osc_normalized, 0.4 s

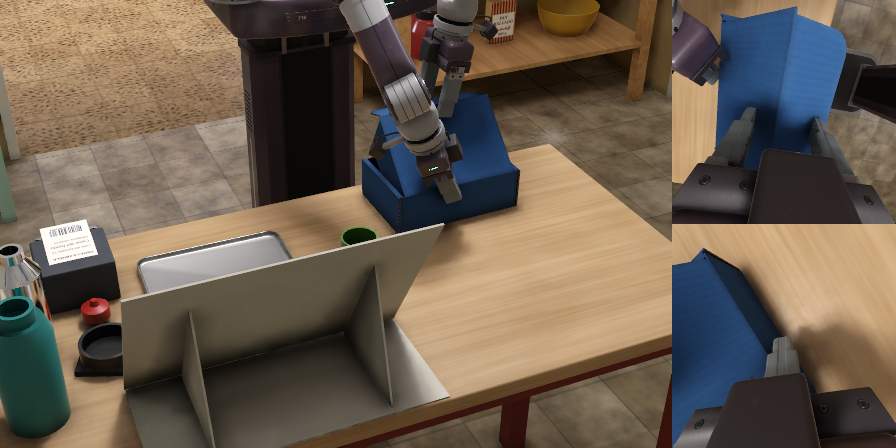R 507 37 70, -2 42 -91, 91 -37 -19, 0. L 374 68 181, 0 -21 -98, -100 -1 0, 66. Base. Camera 1811 -703 963, -78 31 -54, 38 92 -2

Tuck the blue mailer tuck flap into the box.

[0.000, 0.000, 0.000, 0.000, 0.000, 0.000, 1.00, -0.022, -0.002, -0.166, -0.002, -0.019, 0.001, -0.40, 0.000, 0.000, 0.000]
